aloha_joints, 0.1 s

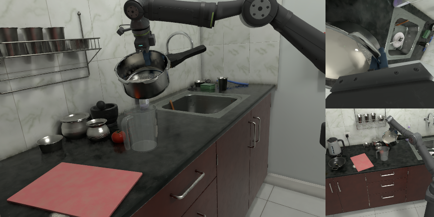R joints 20 60 18 -28 99 -8, 691 -356 450, -14 -45 -88, -26 -85 47, 3. Camera 769 630 528, -12 -95 -28, -99 15 -8
[0.350, 1.048, 0.319, -0.494, 1.725, -0.145, 0.03]

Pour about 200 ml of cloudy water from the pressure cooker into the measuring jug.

[0.357, 1.052, 0.292, -0.459, 1.751, -0.158, 0.00]
